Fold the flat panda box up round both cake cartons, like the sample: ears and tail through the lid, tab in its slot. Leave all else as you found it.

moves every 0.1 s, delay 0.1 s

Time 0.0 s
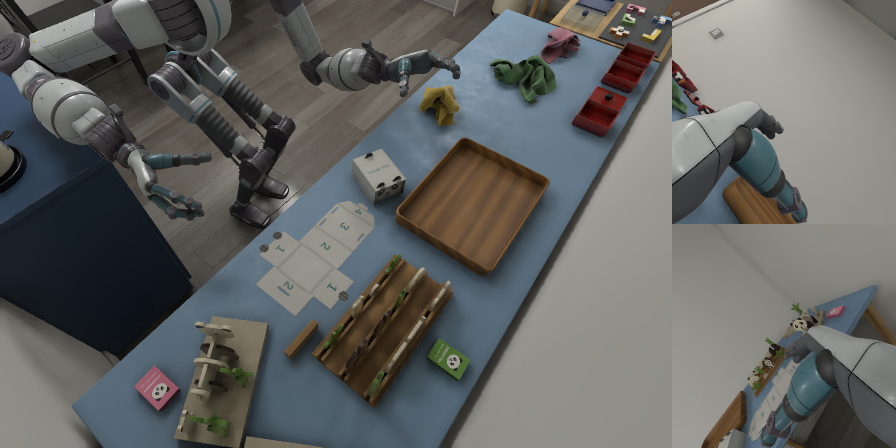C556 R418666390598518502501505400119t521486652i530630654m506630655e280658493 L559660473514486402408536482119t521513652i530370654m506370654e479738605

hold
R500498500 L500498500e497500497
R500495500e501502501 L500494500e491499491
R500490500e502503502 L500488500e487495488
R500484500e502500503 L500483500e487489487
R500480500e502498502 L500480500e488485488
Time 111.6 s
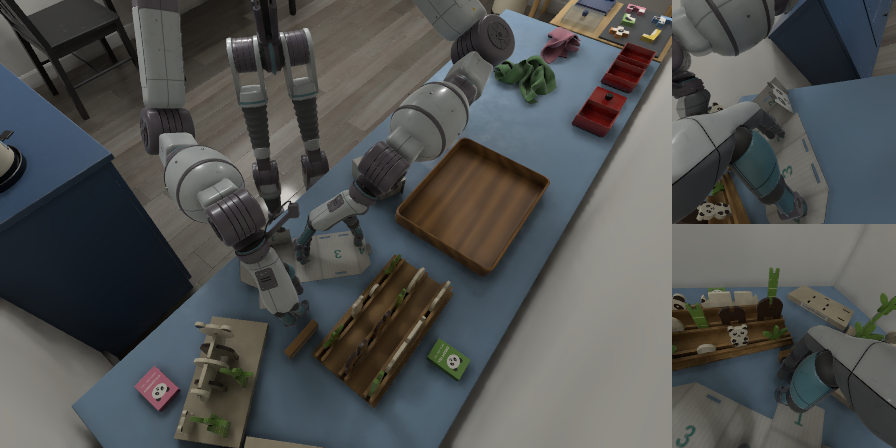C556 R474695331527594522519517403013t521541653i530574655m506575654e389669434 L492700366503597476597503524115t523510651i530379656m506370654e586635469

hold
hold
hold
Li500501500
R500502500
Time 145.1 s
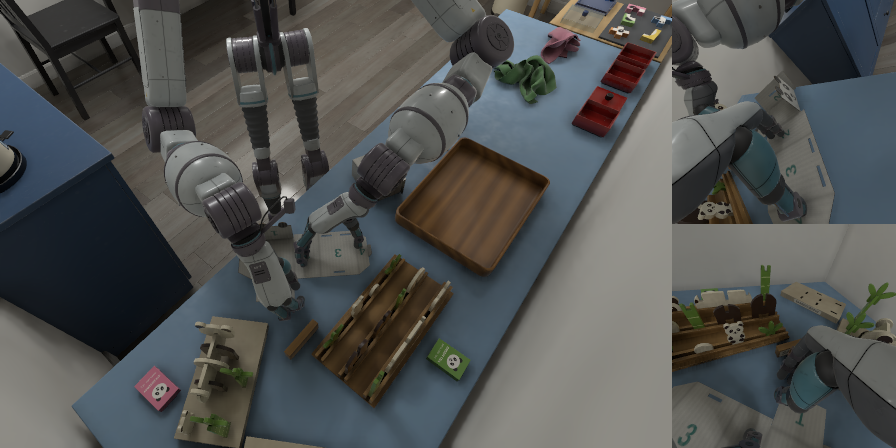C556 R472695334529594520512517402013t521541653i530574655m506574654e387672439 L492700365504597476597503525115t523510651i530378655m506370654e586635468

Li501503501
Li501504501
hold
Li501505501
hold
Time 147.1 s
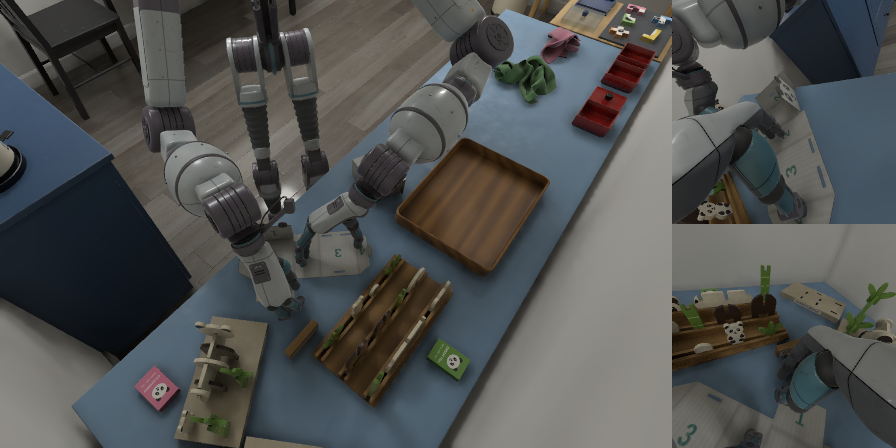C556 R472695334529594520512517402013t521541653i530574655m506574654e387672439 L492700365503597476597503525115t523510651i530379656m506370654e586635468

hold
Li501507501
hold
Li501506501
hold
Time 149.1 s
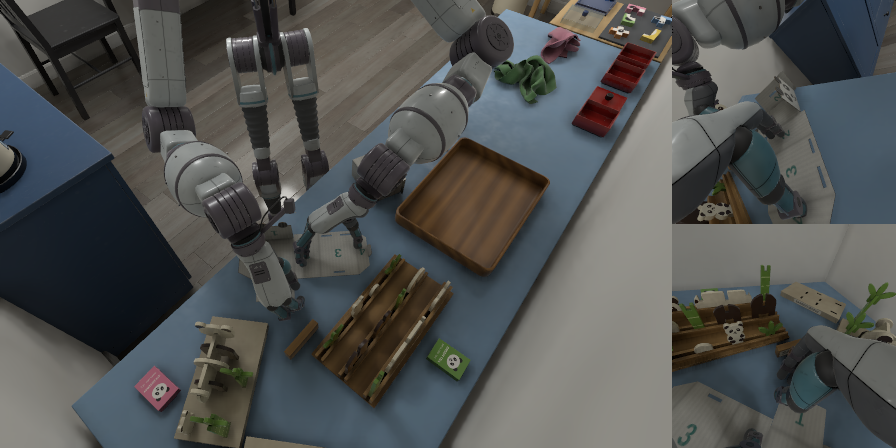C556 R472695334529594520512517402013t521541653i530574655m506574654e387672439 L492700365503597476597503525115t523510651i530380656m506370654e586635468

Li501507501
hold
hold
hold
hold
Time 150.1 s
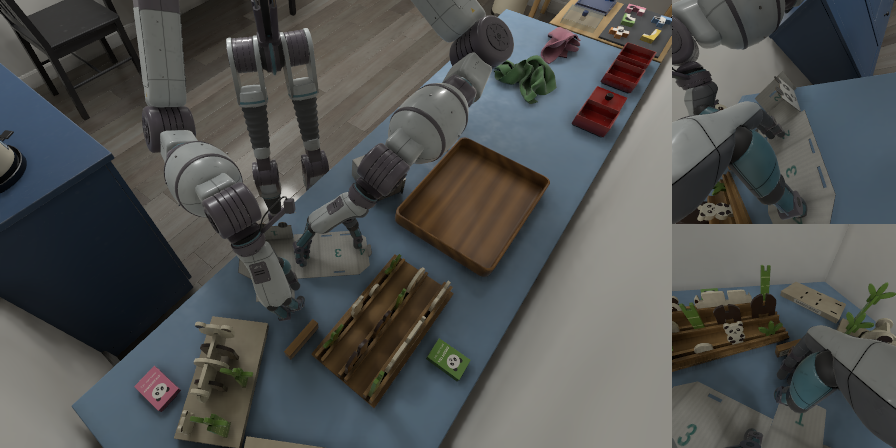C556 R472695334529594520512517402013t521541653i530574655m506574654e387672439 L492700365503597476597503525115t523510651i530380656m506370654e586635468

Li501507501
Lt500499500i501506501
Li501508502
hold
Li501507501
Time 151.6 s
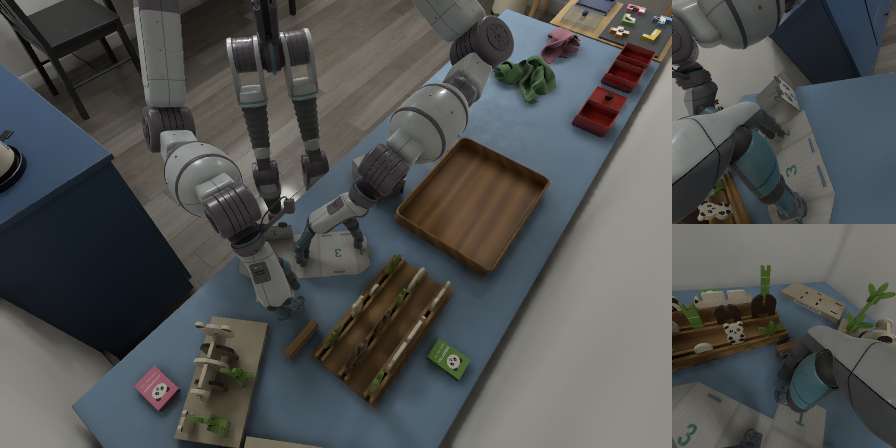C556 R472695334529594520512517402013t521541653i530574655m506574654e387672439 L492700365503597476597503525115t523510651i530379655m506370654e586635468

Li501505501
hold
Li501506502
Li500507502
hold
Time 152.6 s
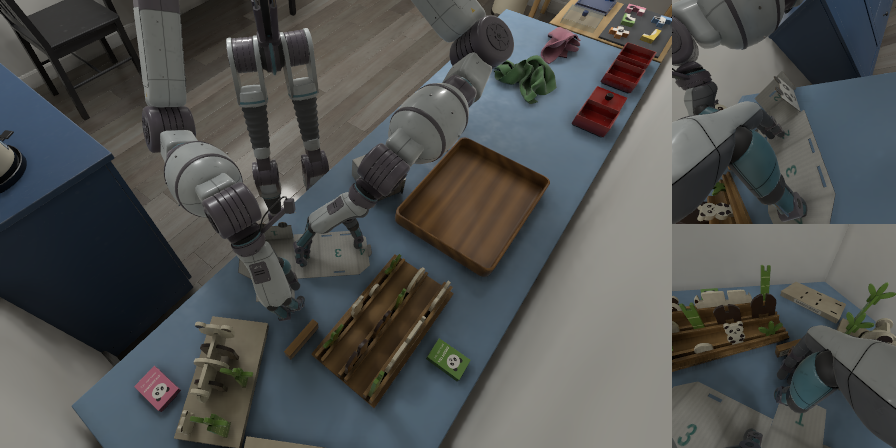C556 R472695334529594520512517402013t521541653i530574655m506574654e387672439 L492700365503597476597503524115t523510651i529379656m506370654e586635468

Lt501499501
hold
Li501503500
Li501502500
Li501501500
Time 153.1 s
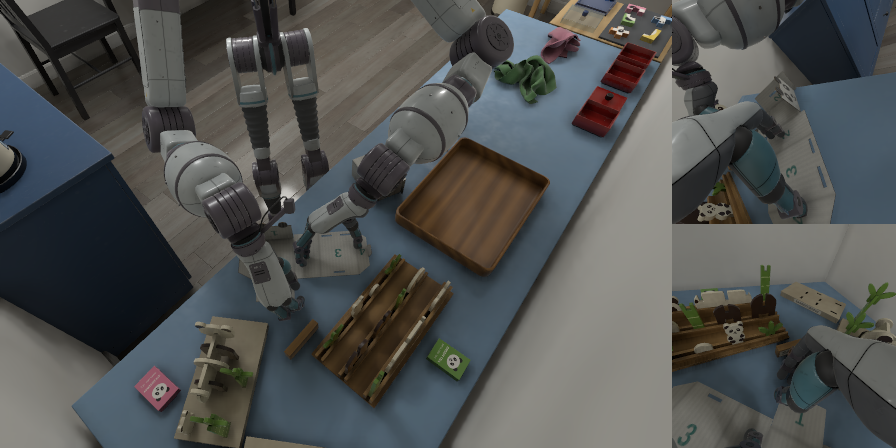C556 R472695334529594520512517402013t521541653i530574655m506574654e387672439 L492700365503597476597503524115t523510652i530379656m506370654e586635468

Li501504501
Lt502499500
hold
hold
R501502499501503503500
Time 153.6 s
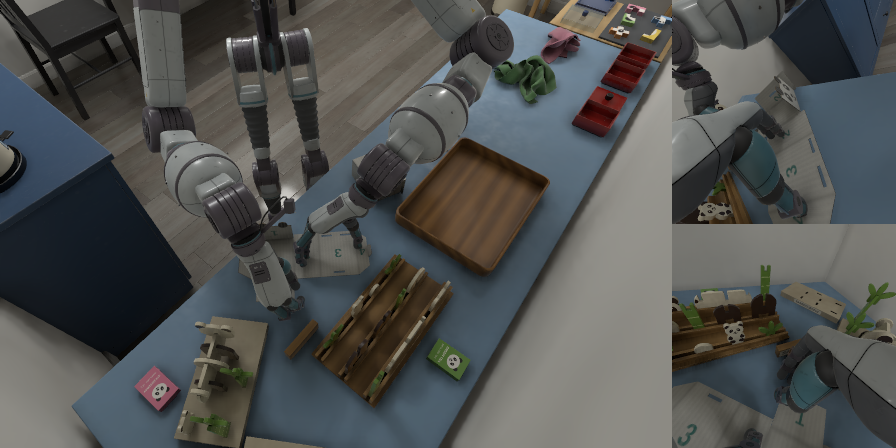C556 R472695334529594520511517402013t521541653i530574655m506574654e387672439 L492700365503597476597503524115t523510652i530379656m506370654e586635468

R501502499501506506500
R502503499501509509500
R502504500502511511500e508493488 Lt502499500
R503504500502511510500e501489482
R501504498502509509500e502490484
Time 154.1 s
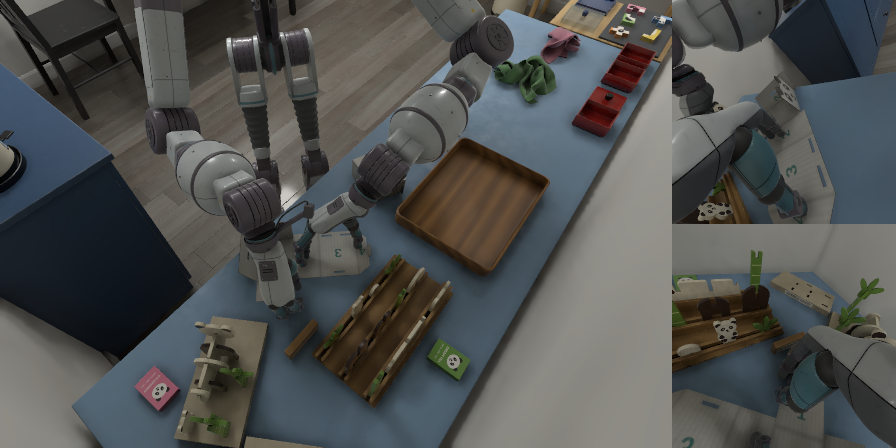C556 R472696334517597519491520403013t521541653i530574655m506574654e391669434 L492700365503597476597503524115t523510651i530379656m506370654e585635468

R500508499502506507500 Lt503500500
R501508499501503504500
R501507502 Li500505501
R500503505
R499503508500500500500
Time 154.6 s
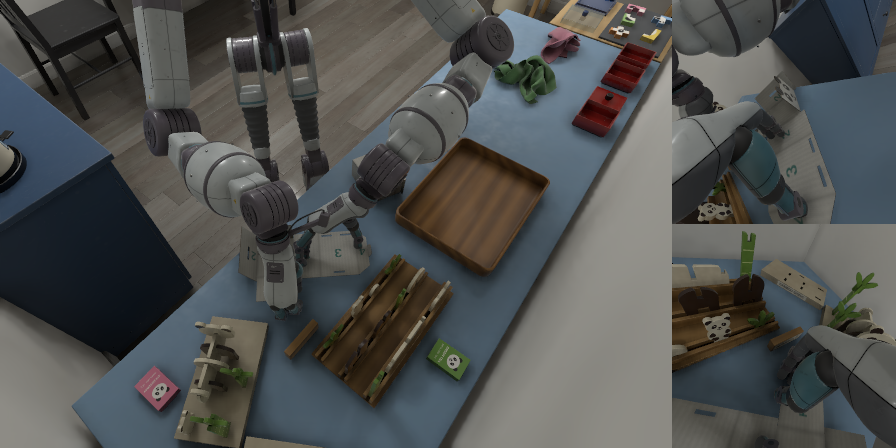C556 R472699335513597519486521403013t521541653i530574655m506574654e392668433 L492700365503597476597503524115t523510651i530379656m506370654e586635468

R500503509m499501501
R500502507
R500501505
R500499504m500495499
R500496504m500493498 Li500505501
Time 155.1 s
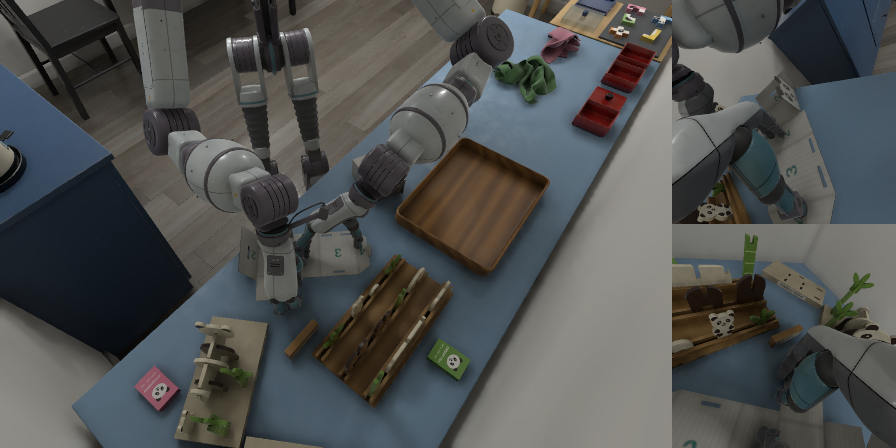C556 R472697338513598518486520403017t521541653i530574655m505581657e391669434 L492700365503597476597503524115t523510651i530379656m506370654e586635468

R500493504m500491497
R500491505m500489496
R500491507m501488495
R500490508m501487494 Li499505501
R500491509m501486494
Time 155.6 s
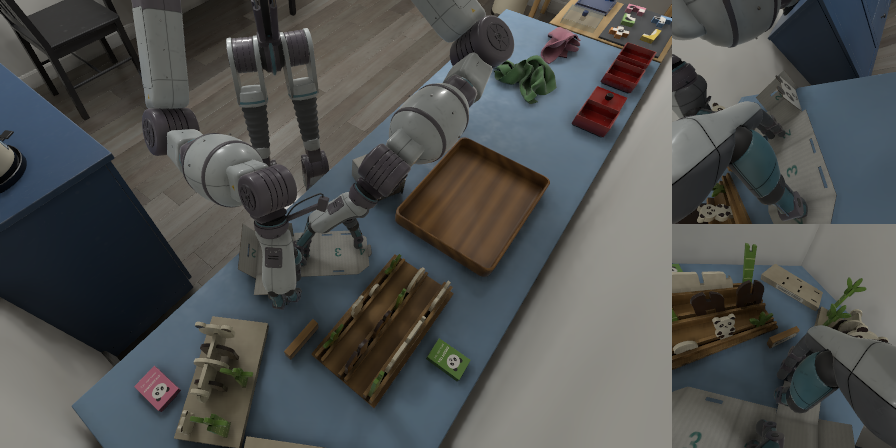C556 R471691340513598518486519403016t521541653i530574655m505580656e391669434 L492700365503597476597503523115t524511651i531380656m506370654e586635468

R501493510m501485494 Li498505501
R503496503 Li498504501
R504498493502499499500m500489496
R502504488501497495500m500494498 Li499502500
R499509488499494492500m500499500
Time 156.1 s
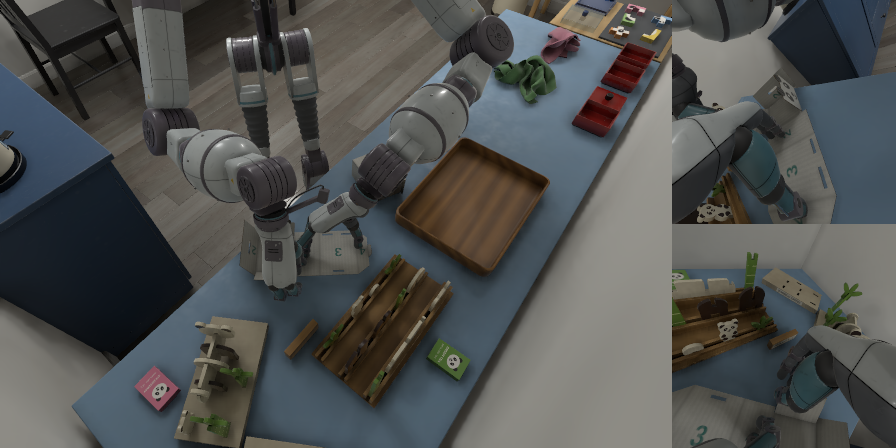C556 R472690338516597519490521403009t521541653i530574655m506565650e391668433 L492700365503597476597503523115t524510651i530379656m506370654e586635468

R497513490498491490500m500505502 Li499502500
R496514490498490489500m500508504 Li499504501
R496513491498491489500m500508503
R498512494498493491500
R498507496499496495500 Li499502500
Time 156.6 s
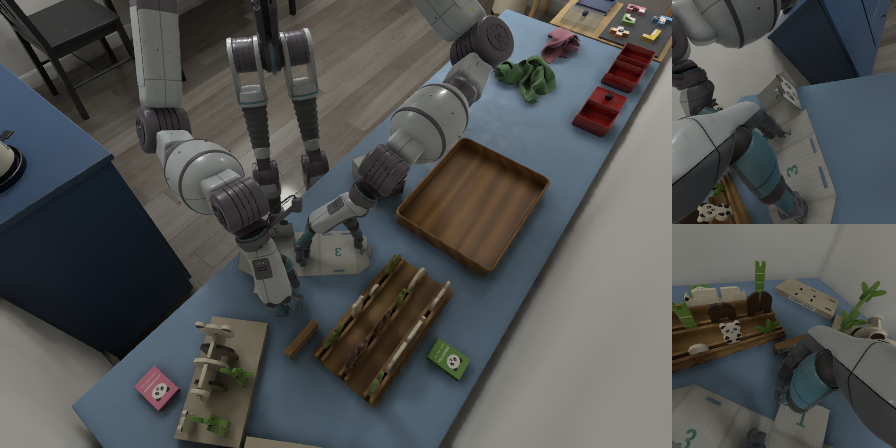C556 R472695334529594519508517402013t521541653i530574655m506575654e384670437 L492700365503597476597503523115t524511651i529380656m506370654e586635468

hold
R500502499500500499500 Li500502500
Li500504501
R500502499 Li500505501
hold
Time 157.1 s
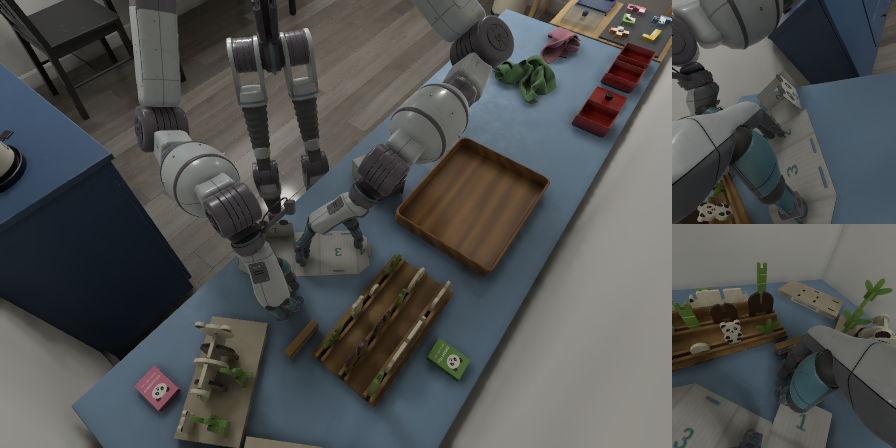C556 R471696334530594519509517402013t521541653i530574655m506575654e383670438 L492700365503597476597503524115t524511651i529379656m506370654e586635468

hold
Li500505501
hold
hold
Li500506501
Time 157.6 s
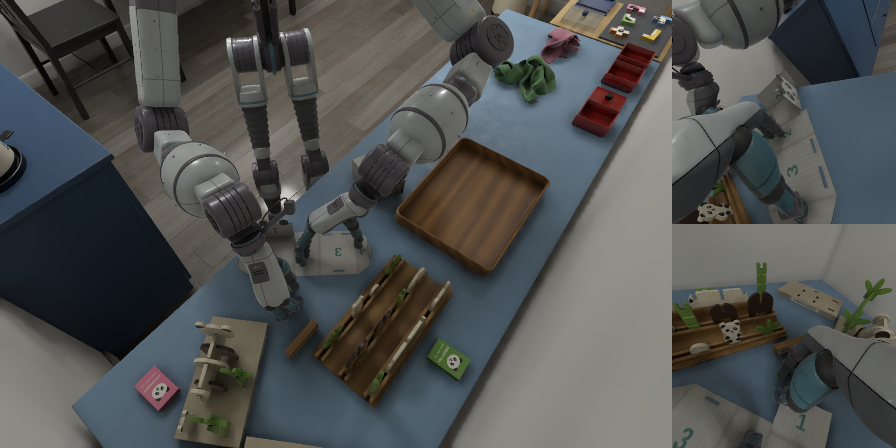C556 R471696334530594519509517402013t521541653i530574655m506575654e383670438 L492700365503597476597503524116t524511651i529379656m506370654e586635468

Li501506502
hold
Li501504501
Li501502500
Li500501499
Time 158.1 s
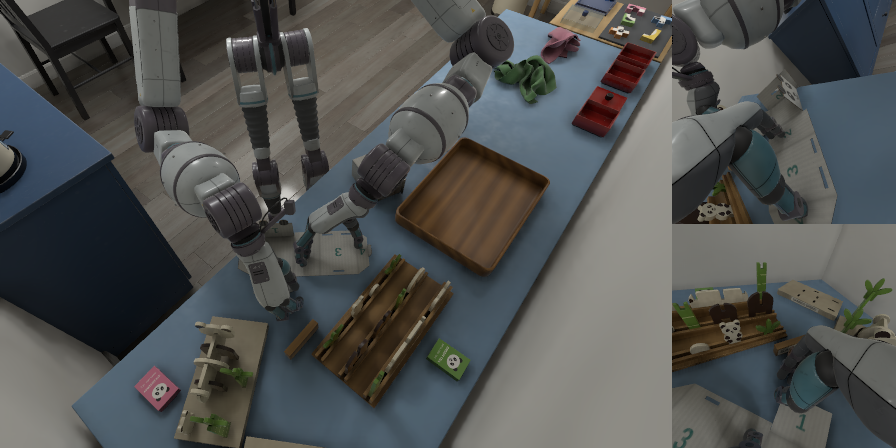C556 R471696334530594519509517402013t521541653i530574655m506575654e383670438 L492700365503597476597503524115t524511651i530380656m506370654e586635468

Li500501500
Li500503501
Li500505501
Lt502499500i501503501
hold
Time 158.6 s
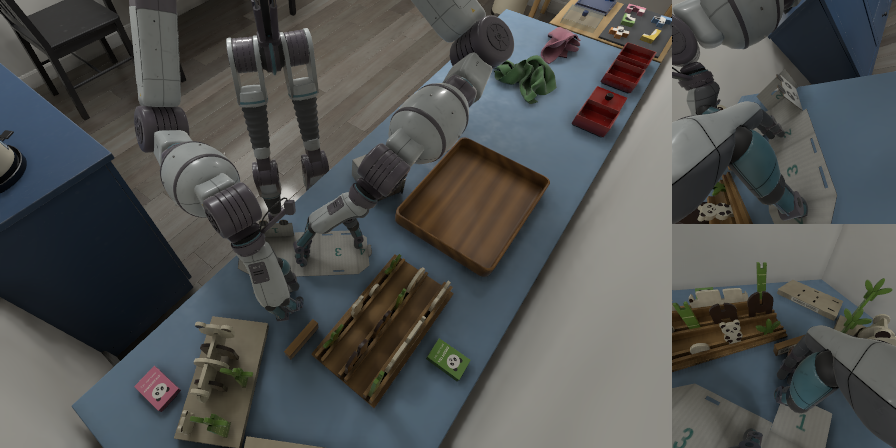C556 R471696334530594519509517402013t521541653i530574655m506575654e383670438 L492700365503597476597503524115t524511651i529379656m506370654e586635468

Li501502500
Li500501500
Li500502500
hold
hold
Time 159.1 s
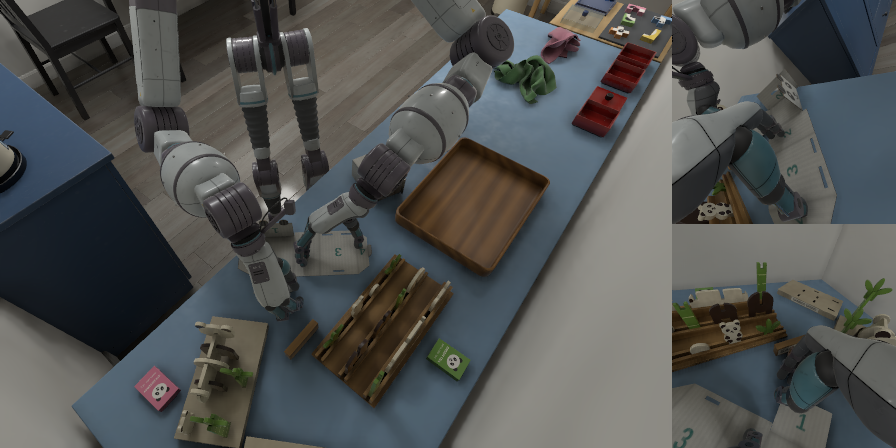C556 R471696334530594519509517402013t521541653i530574655m506575654e383670438 L492700365503597476597503524116t524510651i529379655m506370654e586635468

hold
Li501503501
Li501504501
hold
hold
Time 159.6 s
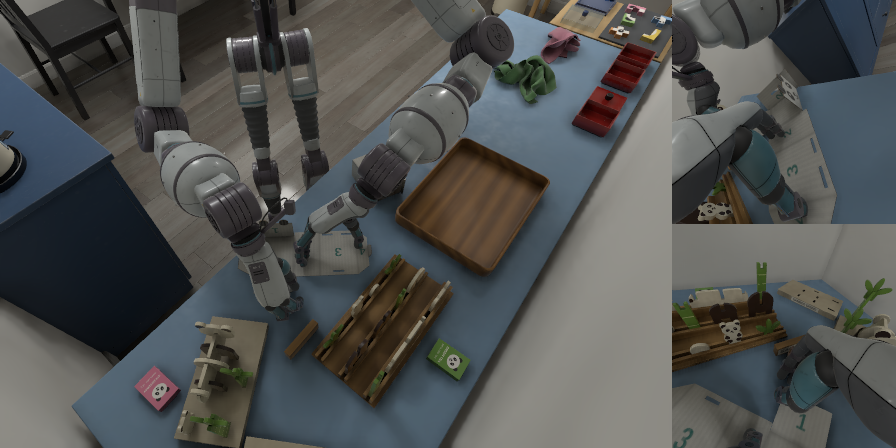C556 R471696334530594519509517402013t521541653i530574655m506575654e383670438 L492700365503597476597503524116t524511651i530379656m506370654e586635468

Li500505501
hold
hold
hold
Li501506501
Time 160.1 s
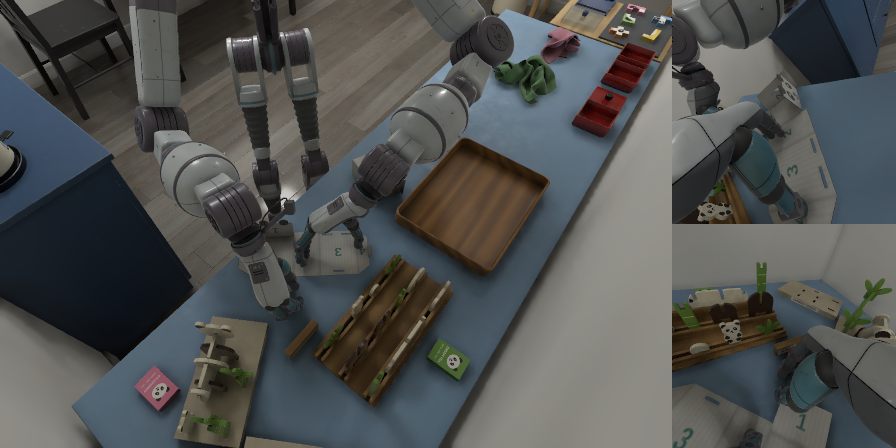C556 R471696334530594519509517402013t521541653i530574655m506575654e383670438 L492700365503597476597503524116t524511651i529379656m506370654e586635468

hold
hold
hold
Li500507502
hold
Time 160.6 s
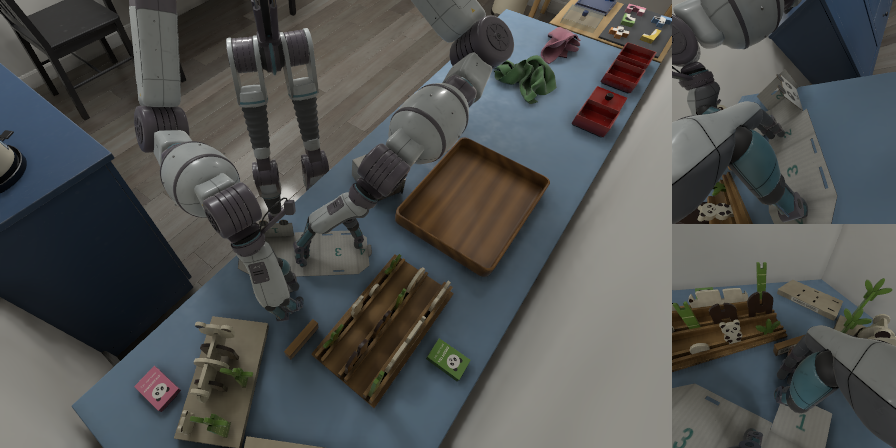C556 R471696334530594519509517402013t521541653i530574655m506575654e383670438 L492700365503597476597503524116t524511651i530379656m506370654e586635468

hold
hold
hold
Li501505501
Li501504501
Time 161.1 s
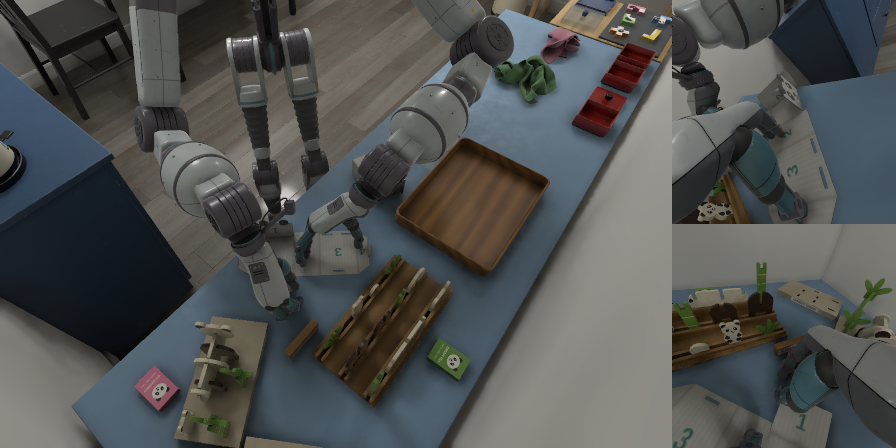C556 R471696334530594519509517402013t521541653i530574655m506575654e383670438 L492700365503597476597503524116t524511651i530380656m506370654e586635468

Li501504500
Li501503500
Li501503500
Li500506502
hold
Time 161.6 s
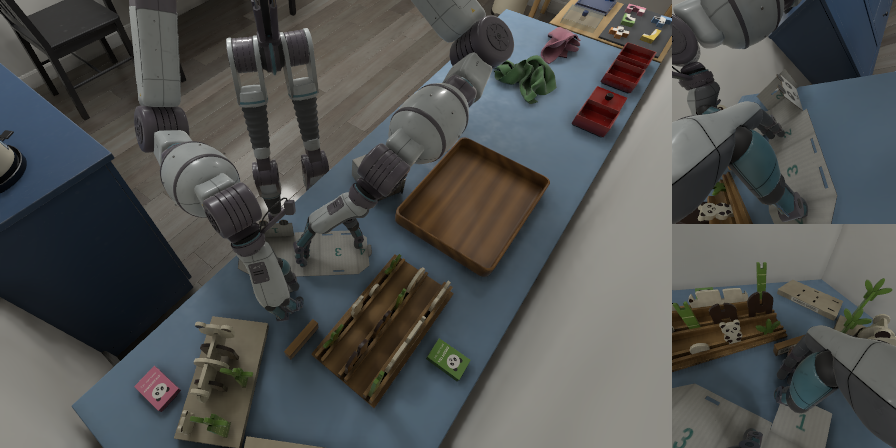C556 R471696334530594519509517402013t521541653i530574655m506575654e383670438 L492700365503597476597503524115t524511651i530380656m506370654e586635468

hold
Lt502498501i501503500
Li501501500
Li501500499
Lt501498500i501500500
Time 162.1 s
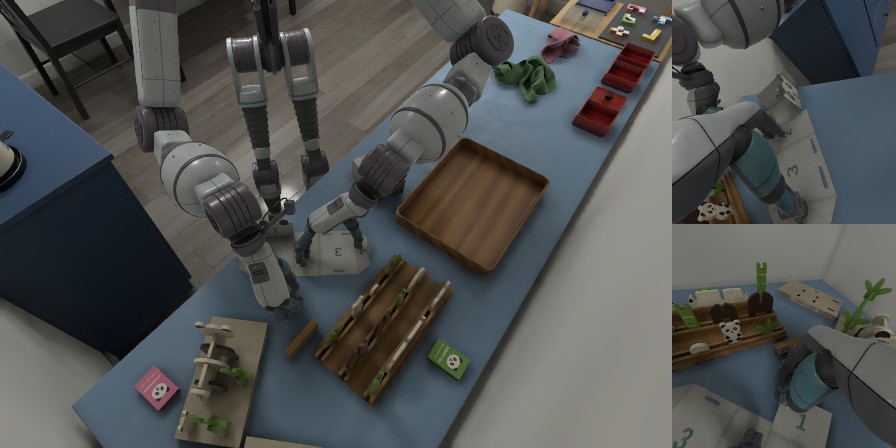C556 R471696334530594519509517402013t521541653i530574655m506575654e383670438 L492700365503597476597503524115t524510651i530379655m506370654e586635468

Li501502500
Li500504501
hold
R499503501500501500500e496500501 Li500505502
R497507505499503500500
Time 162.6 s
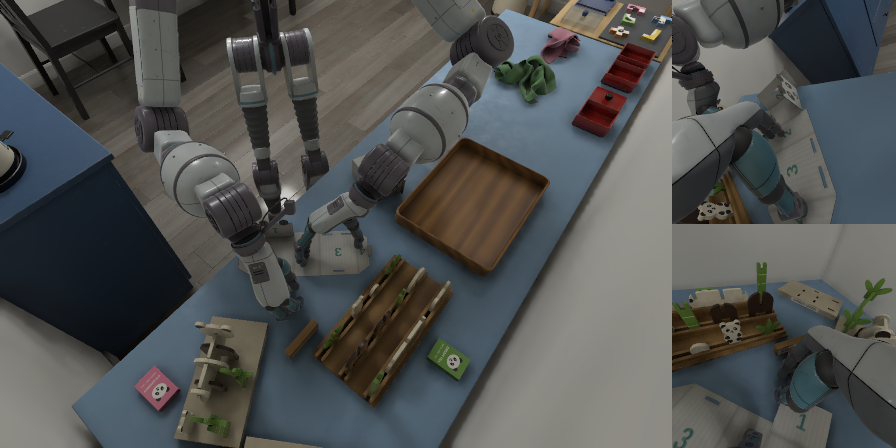C556 R471696335530594518508516402013t521541653i530574655m506575654e383670438 L492700365503597476597503524115t523510651i529379656m506370654e586635468

R497509509499503500500 Li501502500
R498504512 Lt502499500i501500499
R499497512500500502500 Li501498499
R499492511500500507500 Lt502499501i501500500
R499487510500500512500 Li501503501
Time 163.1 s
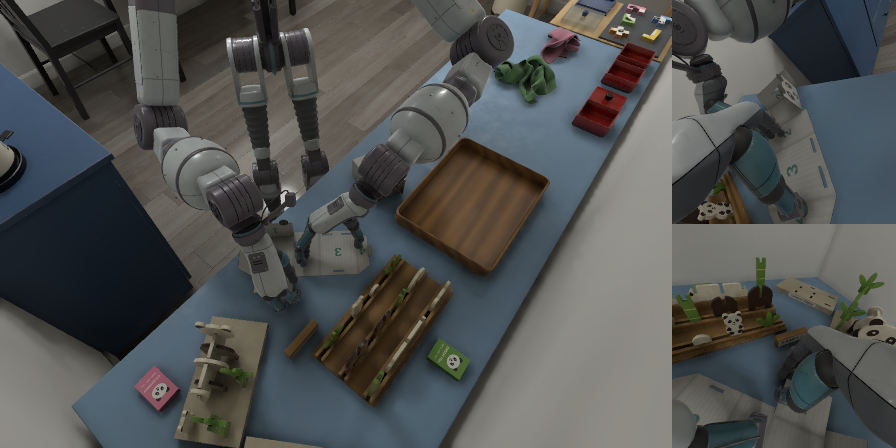C556 R470695341524596516505516401013t522541653i530574655m506575654e381672442 L492700365503597476597503524115t524510651i529379655m506370654e586635468

R498486511501500516500
R496487514501500516500 Li501502501
R494487518500500511500
R493490521500500507500 Li501500500
R494493523 Li501499499
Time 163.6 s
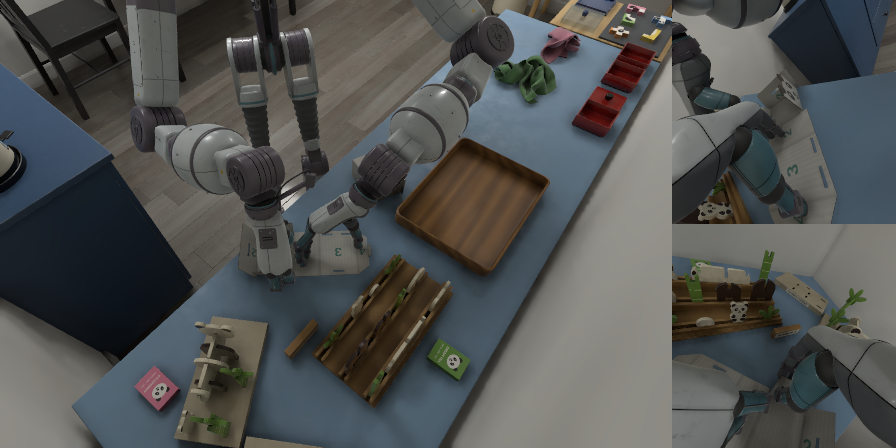C556 R466688351504599516501516401014t522541653i530575655m506575654e381670438 L492700365503597476597503524115t524510652i530379656m506370654e586635468

R495496524 Li501498499
R496501524 Li501500500
R497507521 Li501499500
R498512518m499499500e491504511 Li501500500
R499516513
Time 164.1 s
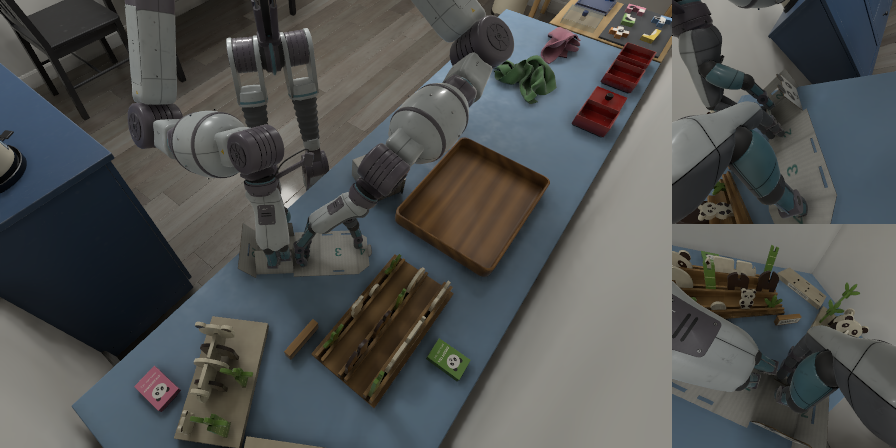C556 R464691363504599516501516401014t522541653i530575655m506575654e376673446 L492700365504597476597502524115t524509652i530378655m506370654e586635468

R499517507 Li501501500
R499517502
R500514500m500500501 Li500502501
R500510499m501500501
Li500503501
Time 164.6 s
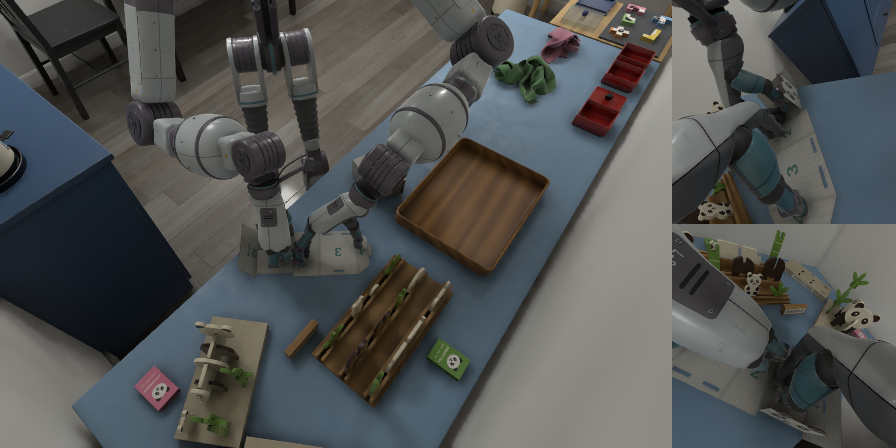C556 R464697364504599516501516401012t522541653i530574654m506573654e375675449 L492700365504597476597503524115t524510652i529379656m506370654e586635468

R500505499m501502501
Lt502499500
Rm500503501 Li501502500
Ri500502501m500504502
Ri500503501 Li501503501
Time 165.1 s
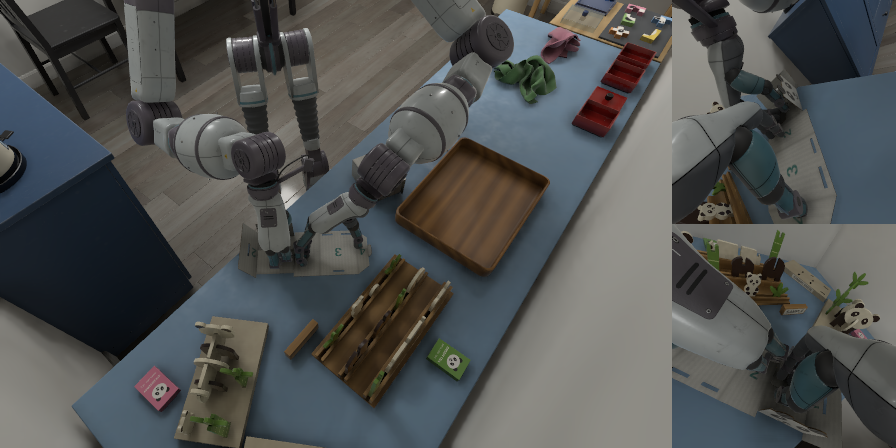C556 R464697364504599516501516401012t522541653i530573654m506573654e375675449 L492700365504597476597503524115t523510652i529379655m506370654e586635468

Rm499505502 Li501502501
Li501503501
Rm499505502
Ri501503501m500505502 Li502502500
Ri501504501
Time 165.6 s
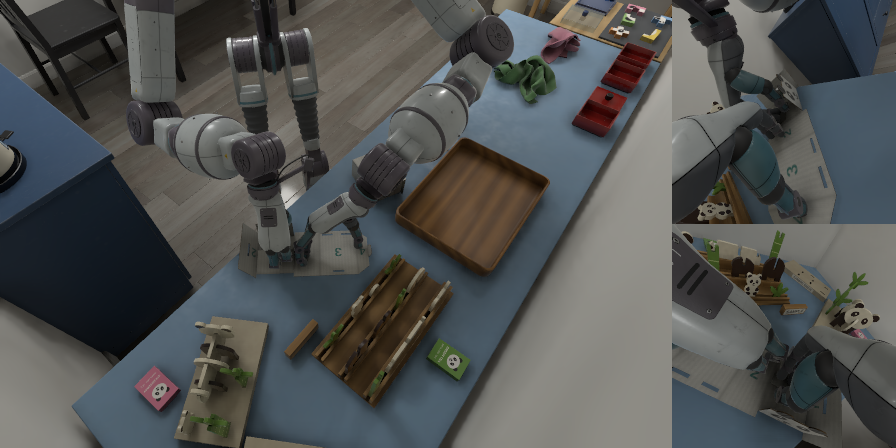C556 R464697364504599516501516401012t522541653i530574654m506573654e375675449 L492700365504597476597503524115t523510652i529379656m506370654e586635468

Rm500506502
hold
Li501503501
Ri500504501
Li501504501
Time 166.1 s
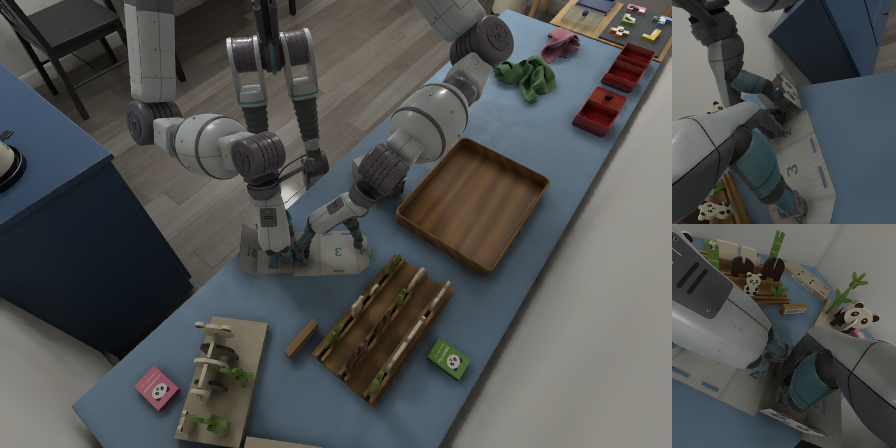C556 R464697364504599516501516401013t522541653i530574654m506574654e375675449 L492700365504597476597503524115t523510652i530379656m506370654e586635468

hold
Rm500506503 Li501504501
Ri500505501 Li501505501
R501501498501500501500
R503493496501500503500
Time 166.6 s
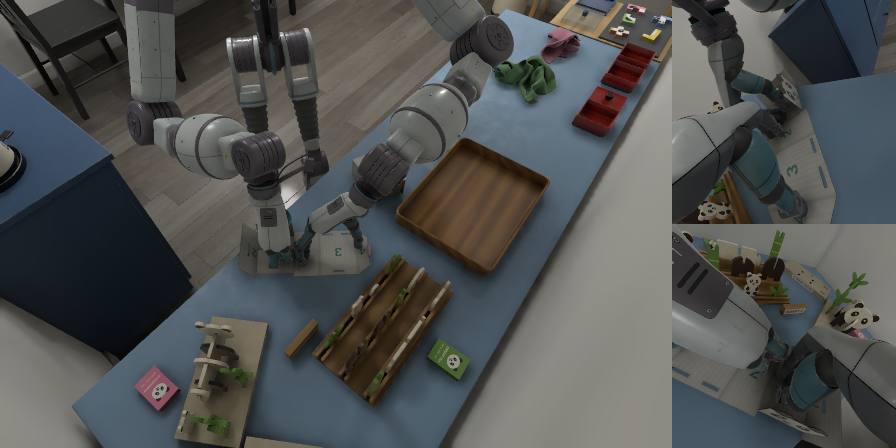C556 R464697364503599516501516401015t522541653i530577655m506576655e375675449 L492700365503597476597503524115t523510652i529379656m506370654e586635468

R503486491501500503500i500501501
R503483485i500497500m500499500
R501486481500500501500i500496499m500496498 Lt502499500i501505501
R501490480m500495498 Li501506501
R501496481
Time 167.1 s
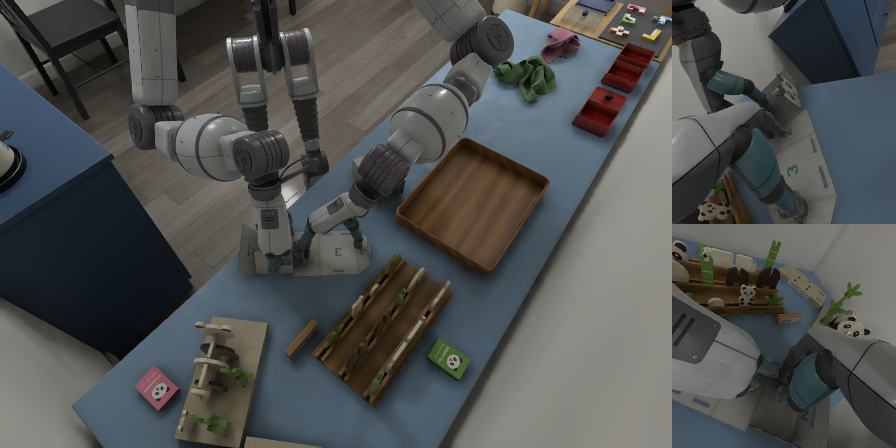C556 R465689357500599517500517401014t522541653i530575655m506576655e379671441 L492700364503597476597503524115t524510651i530379656m506370654e586635468

R501503483
R501505485
R500504489 Li501507501
R500503493 Li500507502
Li500508502
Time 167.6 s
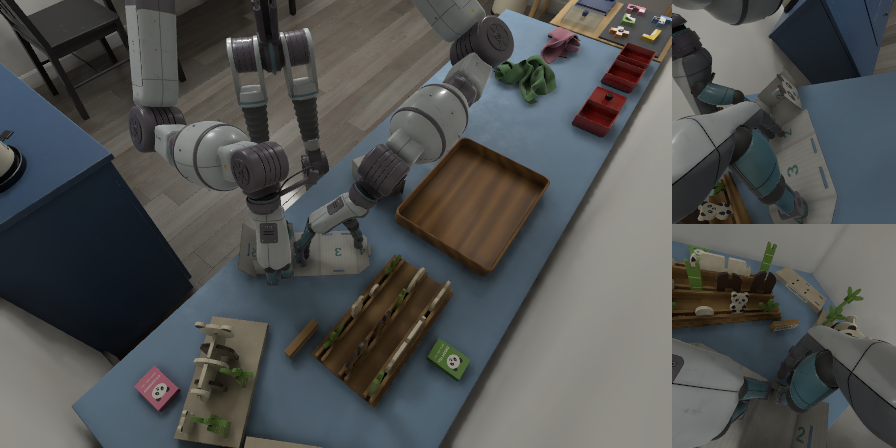C556 R465690350500599517500517401014t522541653i530575654m506575655e381670437 L492700364503597476597503524115t524511651i530380656m506370654e586635468

hold
hold
hold
Li500507501
Li500506501
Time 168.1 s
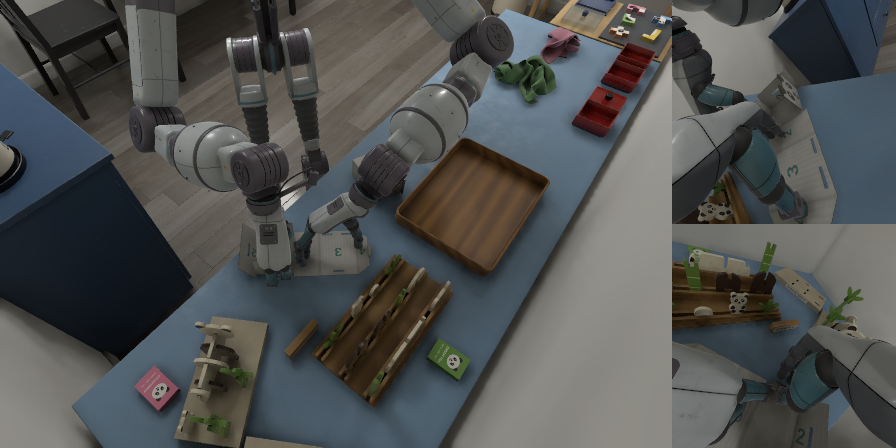C556 R465690350500599517500517401014t522541653i530575654m506575655e381670437 L492700364503597476597503524115t524511651i530380656m506370654e586635468

hold
Li501507501
hold
Li501507502
Li501508502
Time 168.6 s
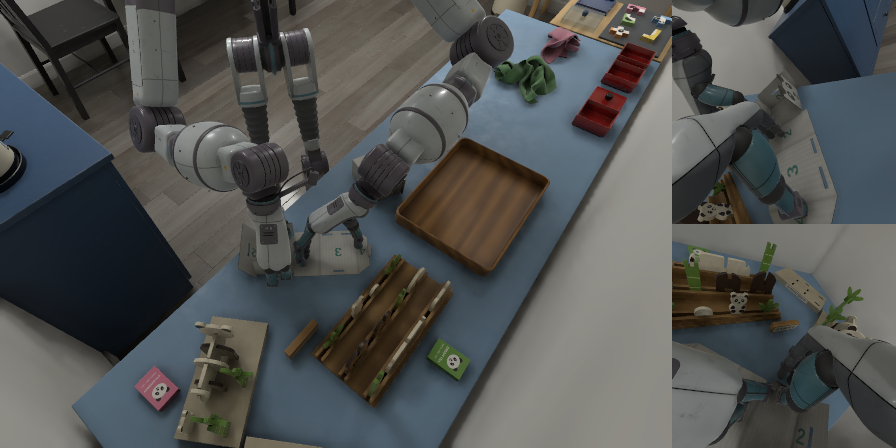C556 R465690350500599517500517401014t522541653i530575654m506575655e381670437 L492700364503597476597503524115t524511651i530380656m506370654e586635468

Li500507501
Li501505500
Li501504500
hold
Li500505501
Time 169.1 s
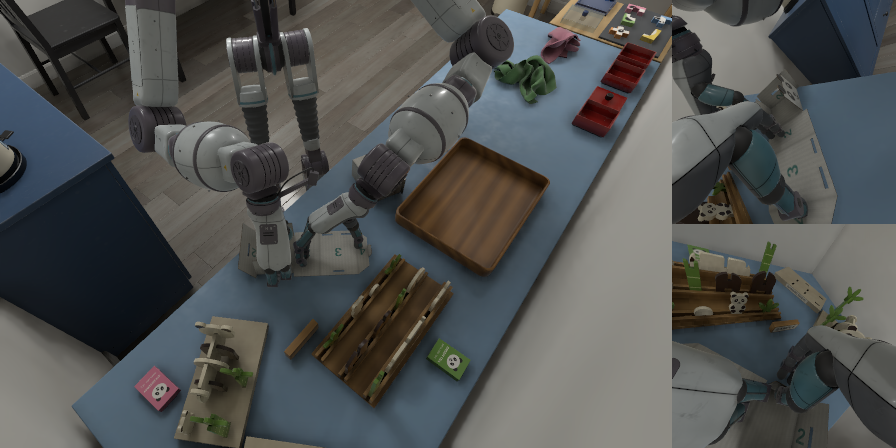C556 R465690350500599517500517401014t522541653i530575654m506575655e381670437 L492700364503597476597503524116t524511651i530379655m506370654e586635468

Li500506502
Li500507502
hold
Li501507501
hold
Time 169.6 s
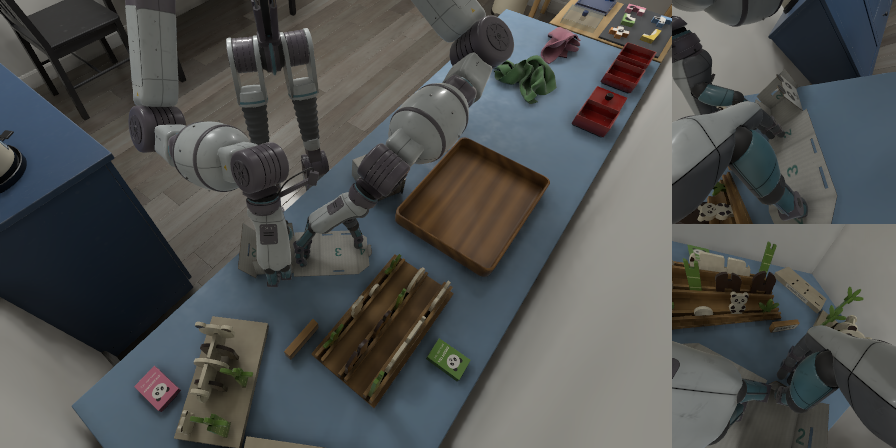C556 R465690350500599517500517401014t522541653i530575654m506575655e381670437 L492700365503597476597503524115t524511651i529380656m506370654e586635468

hold
Li501508502
hold
hold
Li501505501
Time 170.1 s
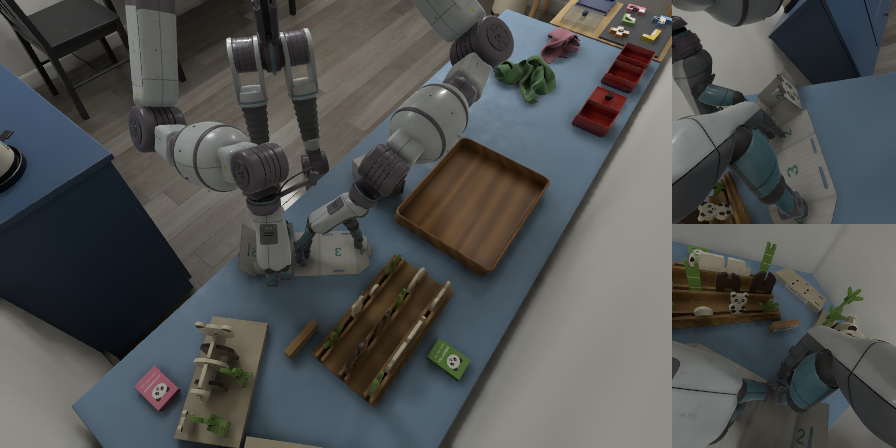C556 R465690350500599517500517401014t522541653i530575654m506575655e381670437 L492700364503597476597503524115t524511651i530380656m506370654e586635468

hold
Li501504500
Li501503500
hold
Li500507502
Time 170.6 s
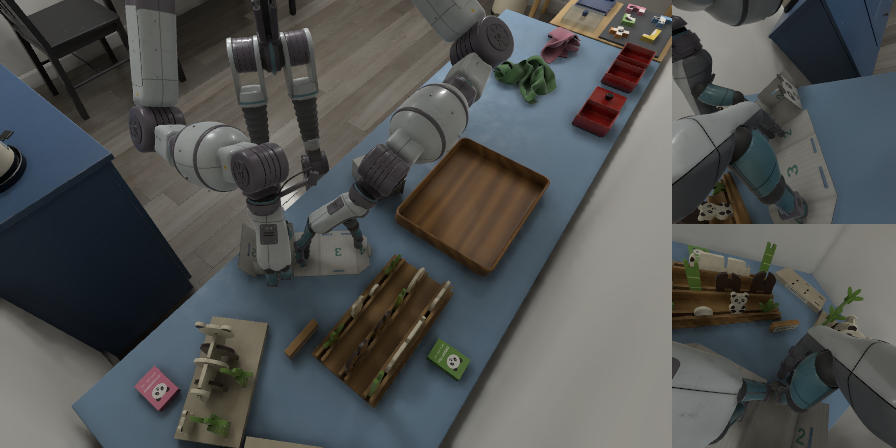C556 R465690350500599517500517401014t522541653i530575654m506575655e381670437 L492700364503597476597503524115t524510651i530379655m506370654e586635468

hold
hold
Li501504500
Li501503500
Lt501498500i501502500
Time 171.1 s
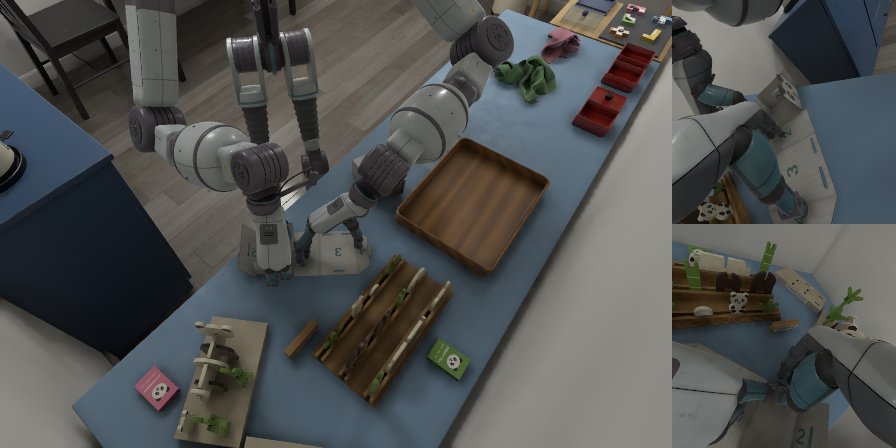C556 R465690350500599517500517401014t522541653i530575654m506575655e381670438 L492700365503597476597503524116t524510651i530379655m506370654e586635468

hold
Li501504501
hold
Li501505501
hold
